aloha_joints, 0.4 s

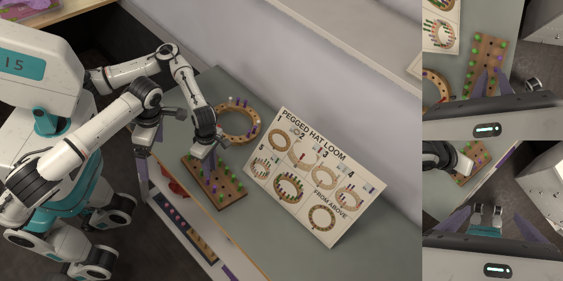R joints 149 10 -112 77 -32 98 -120, 372 -25 316, 0 0 -100, 0 -100 0, 128. L joints 109 29 -99 89 100 -83 38, 531 113 98, 16 -6 -99, -36 -93 0, 27. Torso joints 211. Base. Camera 590 -592 1178, -6 61 -79, 98 19 8
[1.894, 0.505, -1.720, 1.546, 1.746, -1.454, 0.662, 0.21, 2.607, 0.166, -1.951, 1.346, -0.560, 1.706, -2.099, 1.00, 0.211, 0.000, 0.000, 0.000]

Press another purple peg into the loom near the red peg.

[1.882, 0.484, -1.715, 1.548, 1.737, -1.442, 0.668, 0.21, 2.607, 0.167, -1.951, 1.344, -0.559, 1.707, -2.100, 1.00, 0.211, 0.000, 0.000, 0.000]
